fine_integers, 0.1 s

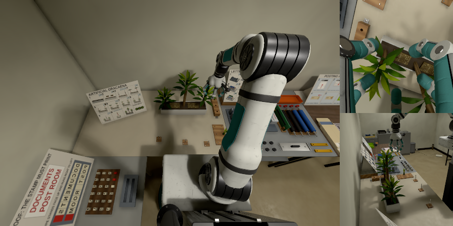R 597 -100 392, -1 -2 -100, 50 87 -2, 77, tips 0 -52 147, 40 -13 147, 25 34 147, -26 36 147, -41 -13 147. Base. Head 0 57. Camera 12 186 1048, 54 0 -84, 0 -100 0
59697,-9974,39201,-8059,-30361,310,7682,0,-5221,14692,3985,-1287,14679,2473,3434,14702,-2630,3615,14717,-4106,-1336,14702,0,0,0,-8,10004

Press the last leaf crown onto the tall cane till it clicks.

57208,-13246,35653,-8067,-30355,344,6122,0,-4164,14692,3545,-1129,14677,2197,3017,14698,-2130,2983,14716,-3506,-1135,14704,-14,-4,4,-8,10004
